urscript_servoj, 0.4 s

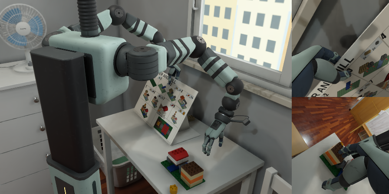R joints 93 8 -54 95 -58 -37 -171, 261 -433 128, 0 -1 -100, -94 33 0, 73, tips 12 -3 104, 20 82 105, 5 82 105, -8 34 55. L joints 117 -19 31 68 21 -24 -15, 555 -78 248, -23 13 -97, -85 45 26, 10, tips 13 -26 105, 20 -48 106, 5 -50 105, -9 -34 56. Torso joints 799. Base. Camera -627 -690 792, 75 50 -43, 55 -84 -1
servoj([1.6255, 0.1316, -0.9427, 1.6614, -1.0194, -0.6379, -2.9769]) # right
rq_move(25) # right
set_thumb([0.012, -0.003, 0.104]) # right
set_index([0.020, 0.082, 0.105]) # right
set_middle([0.005, 0.082, 0.105]) # right
set_ring([-0.008, 0.034, 0.055]) # right
servoj([2.0377, -0.3287, 0.5397, 1.1890, 0.3697, -0.4148, -0.2536]) # left
rq_move(222) # left
set_thumb([0.013, -0.026, 0.105]) # left
set_index([0.020, -0.048, 0.106]) # left
set_middle([0.005, -0.050, 0.105]) # left
set_ring([-0.009, -0.034, 0.056]) # left
set_torso([0.799])
set_base([0.000, 0.000, 0.0000])

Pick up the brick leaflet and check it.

servoj([1.6257, 0.1307, -0.9432, 1.6630, -1.0193, -0.6371, -2.9775]) # right
rq_move(24) # right
servoj([2.0401, -0.3224, 0.5392, 1.2002, 0.3671, -0.4076, -0.2547]) # left
rq_move(255) # left
set_thumb([0.013, -0.035, 0.105]) # left
set_index([0.020, -0.045, 0.105]) # left
set_middle([0.005, -0.041, 0.106]) # left
set_ring([-0.008, -0.034, 0.056]) # left
set_base([0.000, 0.000, -0.0002])
